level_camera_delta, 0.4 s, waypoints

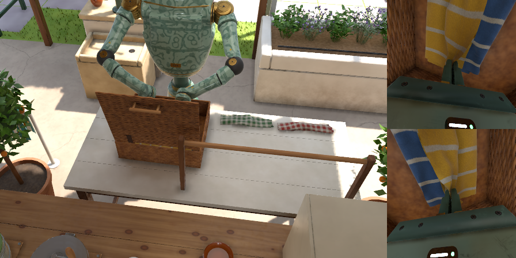R -244 1388 1306, -3 97 -26, -14 -26 -95, 3. L -57 1389 1276, -3 96 -26, 13 26 96, 3. Base. Camera 1474, 0 73 68, 100 0 0

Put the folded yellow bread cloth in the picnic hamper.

R503527524502500500501 L504527524503500500501 B500500500
